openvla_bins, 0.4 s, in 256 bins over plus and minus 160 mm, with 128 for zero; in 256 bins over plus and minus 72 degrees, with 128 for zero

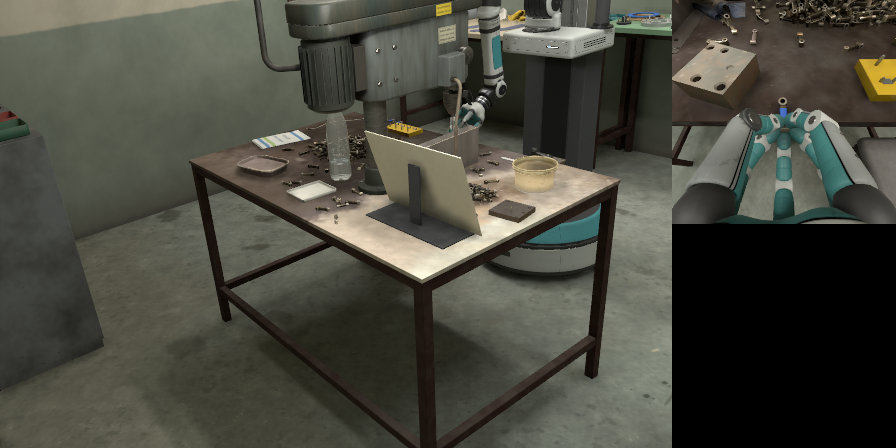R 447 -333 2324, -64 74 -23, 4 33 94, 6, tips 0 -13 145, 13 -4 147, 8 9 146, -5 7 146, -10 -4 147. Base. Camera 728, -9 -90 -42

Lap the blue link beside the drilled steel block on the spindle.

128 124 126 128 128 128 0 128 128 128 128 128 128 128 128 128 128 129 129 128 128 128 128 128 128
